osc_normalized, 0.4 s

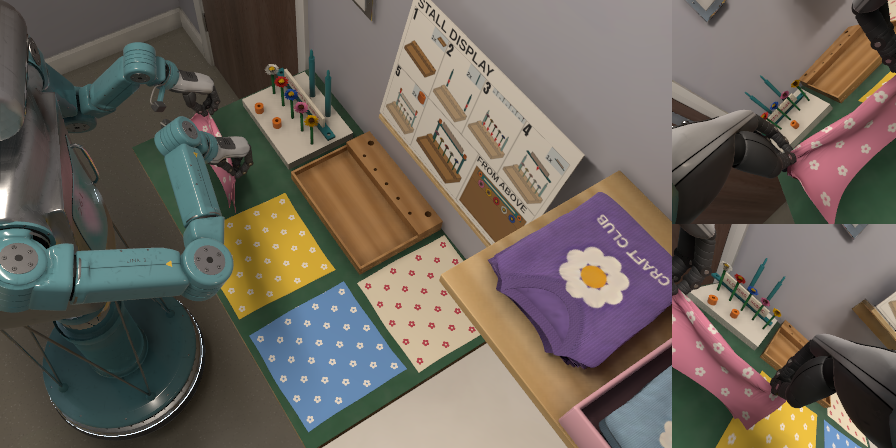R 442 75 166, 1 0 -100, 98 22 1, 0, tips 16 41 123, 22 47 125, 5 46 124. L 400 265 165, 0 0 -100, -98 -22 0, 0, tips 20 -48 122, 22 -62 124, 5 -45 123. Base. Camera 412 -815 1399, 15 49 -86, 96 -26 2

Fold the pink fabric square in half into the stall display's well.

[0.058, -0.340, 0.026, 0.014, 0.006, -0.111, 1.00, 0.000, 0.000, 0.000, 0.000, 0.000, 0.000, 0.001, -0.006, 0.000, 0.116, -0.339, 0.021, -0.002, 0.007, -0.115, 1.00, 0.000, 0.000, 0.000, 0.000, 0.000, 0.000, 0.000, 0.000, 0.000, 0.000, 0.000, 0.000]
